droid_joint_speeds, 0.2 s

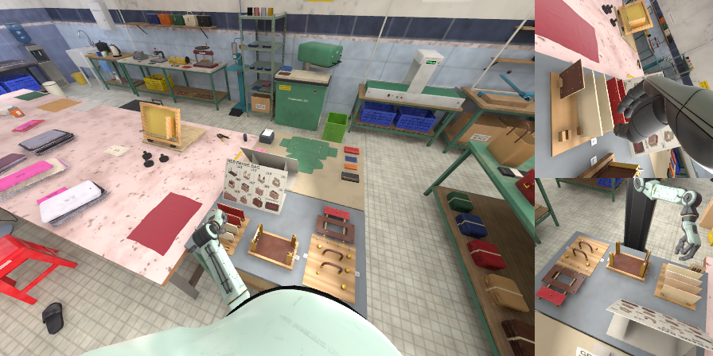R joints -59 6 99 -27 -67 7, 439 417 182, 32 -20 -92, 67 74 7, 24, tips 19 35 149, 31 77 150, 9 78 150, -13 48 80. Torso joints 835. Base. Head 23 46. Camera 104 31 1009, 64 27 -72, 39 -92 0

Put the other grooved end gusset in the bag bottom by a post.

[-0.45, 0.52, -0.67, -0.64, -0.56, 1.36, 0.79, 0.000, 0.000, 0.000, 0.000, 0.000, 0.000, 0.000, 0.000, 0.000, 0.000, 0.000, 0.000, 0.000, 0.000, 0.000, 0.00, 0.00, 0.00]
